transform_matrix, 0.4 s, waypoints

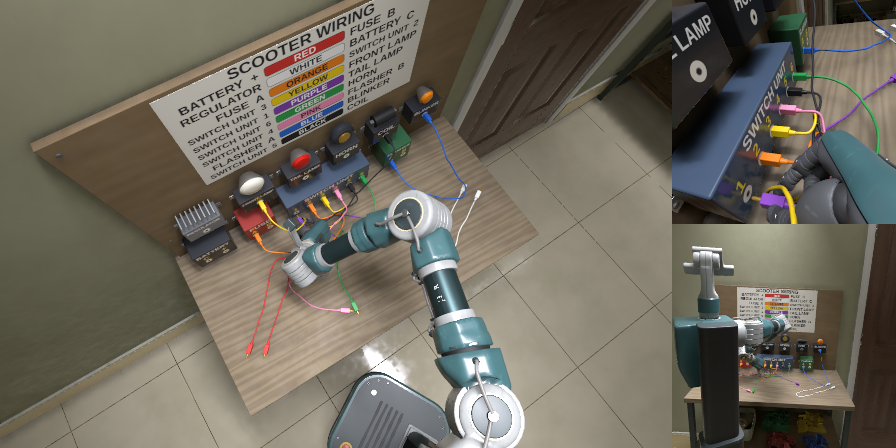R 564 -406 57, 67 -22 -70, -48 -86 -19, 2, tips 15 34 124, 16 56 126, 7 46 62, -10 43 56, -22 42 51. Base. Camera 289 -115 1127, 17 -29 -94, -87 -49 0
matrix: 0.562 -0.479 0.675 0.564 -0.465 -0.857 -0.221 -0.406 0.684 -0.189 -0.704 0.057; gripper: 0.002; thumb: 0.015 0.034 0.124; index: 0.016 0.056 0.126; middle: 0.007 0.046 0.062; ring: -0.010 0.043 0.056; little: -0.022 0.042 0.051
base: 0.000 0.000 0.000

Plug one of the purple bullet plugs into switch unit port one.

matrix: 0.550 -0.501 0.668 0.566 -0.480 -0.844 -0.238 -0.409 0.683 -0.190 -0.705 0.058; gripper: 0.000; thumb: 0.017 0.047 0.120; index: 0.018 0.043 0.121; little: -0.021 0.042 0.051
